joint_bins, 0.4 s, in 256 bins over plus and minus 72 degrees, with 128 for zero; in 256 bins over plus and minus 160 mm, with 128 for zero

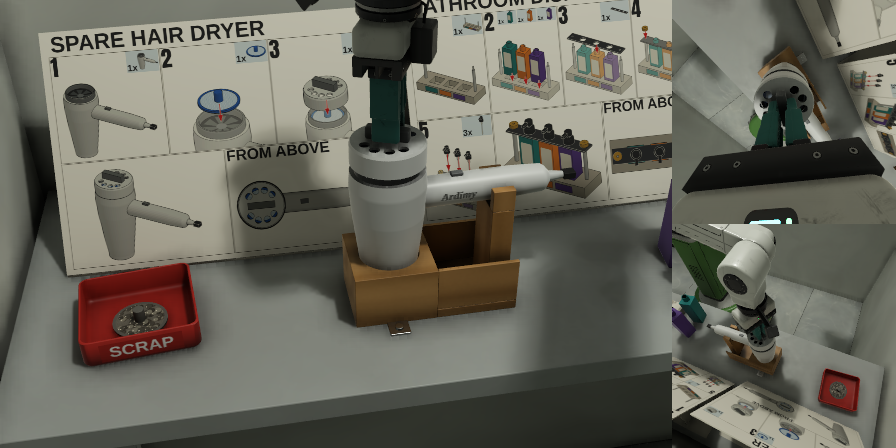R joints 121 102 -97 126 96 -77 -153, 501 -414 229, 1 0 -100, -40 -92 -1, 11. Torso joints 411. Camera 637 367 643, -8 -82 -56, -99 12 -4

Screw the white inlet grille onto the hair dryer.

128 129 127 128 128 129 128 0 128
